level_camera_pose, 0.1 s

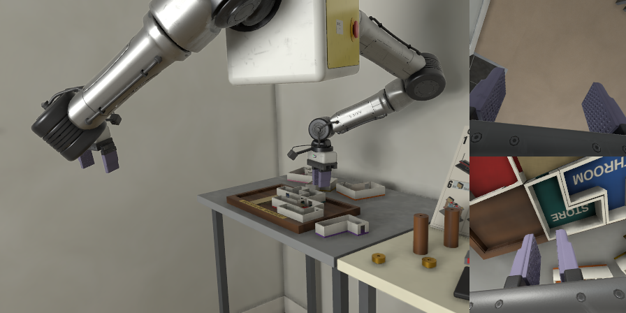R 254 380 1382, -5 100 -2, -38 0 92, 22. L -374 229 1146, 7 99 14, 80 3 -60, 94. Base. Camera 462, -1 20 98, 100 6 0
R564595595495600498462500592022 L407557536507599514580503440094 B500500500

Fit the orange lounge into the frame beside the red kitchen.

R568593599488599499488500599022 L407557537
